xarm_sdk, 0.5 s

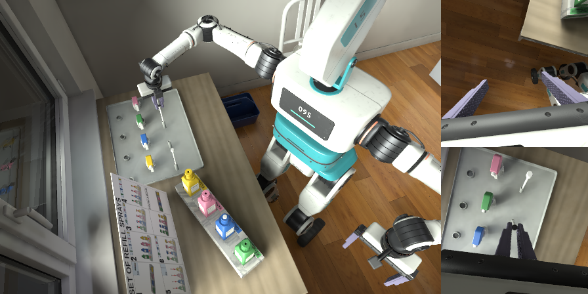R 368 -575 170, -6 -20 -98, -96 26 0, 13. L 300 410 253, 0 0 -100, 0 -100 0, 128. Base. Camera 743 298 1168, -36 -43 -83, -75 66 -2
right.set_servo_cartesian([368.1, -575.1, 170.2, 180.0, -12.1, -105.3])
right.set_gripper_position(84)
left.set_servo_cartesian([300.0, 410.1, 253.4, 180.0, 0.0, 0.0])
left.set_gripper_position(850)
base.move(0.0, 0.0, 0.0)

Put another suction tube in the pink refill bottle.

right.set_servo_cartesian([369.6, -570.9, 242.6, 180.0, -12.0, -105.4])
right.set_gripper_position(0)
left.set_servo_cartesian([299.9, 410.1, 253.4, 180.0, 0.0, 0.0])
